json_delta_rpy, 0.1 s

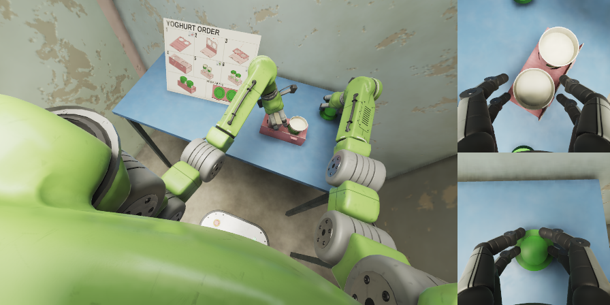R 771 -223 40, 50 0 -86, 0 -100 0, 20, tips 18 -20 144, 18 16 143, -18 31 146, -18 -31 146. L 586 1 91, 21 -36 -91, -87 -50 0, 83, tips 19 49 147, 18 -50 147, -18 -49 147, -18 50 147. Base. Camera 93 22 675, 41 16 -90, 37 -93 0

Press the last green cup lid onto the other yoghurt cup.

{"right": {"position": {"x": -4.1, "y": 2.8, "z": 15.3}, "rotation": {"roll": 0.0, "pitch": 0.0, "yaw": 0.5}}, "left": {"position": {"x": -0.7, "y": 1.9, "z": 8.3}, "grip": 0.67}}
